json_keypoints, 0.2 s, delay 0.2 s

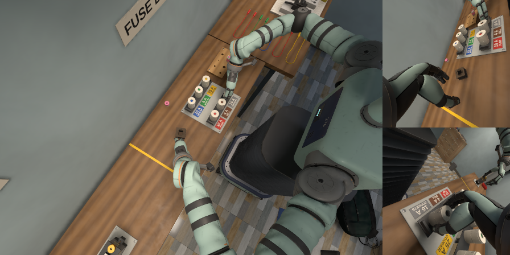R 420 -69 73, 0 0 -100, -25 97 0, 46, tips 13 10 105, 18 68 105, 3 69 106. L 450 301 151, 0 0 -100, -76 65 0, 46, tips 13 -10 104, 18 -69 105, 4 -69 105. Base. Camera 370 397 860, 14 -27 -95, -86 -51 2
{"right": {"points": [419.9, -68.2, 193.1, 428.1, -100.7, 73.2, 411.9, -36.7, 73.0], "thumb": [12.7, 9.9, 104.6], "index": [17.9, 68.3, 105.2], "middle": [3.0, 68.7, 105.5]}, "left": {"points": [450.4, 301.7, 271.0, 425.0, 322.9, 151.0, 475.4, 280.1, 151.0], "thumb": [12.9, -10.0, 104.5], "index": [17.8, -68.6, 105.0], "middle": [3.6, -68.7, 104.9]}, "base": [0.0, 0.0, 0.000]}

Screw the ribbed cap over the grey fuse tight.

{"right": {"points": [420.7, -67.5, 195.1, 442.9, -83.2, 75.0, 398.0, -51.8, 75.1], "thumb": [12.7, 14.9, 104.6], "index": [17.9, 63.3, 105.2], "middle": [3.0, 61.9, 105.6]}, "left": {"points": [450.4, 302.3, 271.1, 425.0, 323.5, 151.1, 475.4, 280.7, 151.1], "thumb": [13.3, -9.9, 104.5], "index": [17.7, -68.6, 105.0], "middle": [3.7, -69.3, 104.9]}}
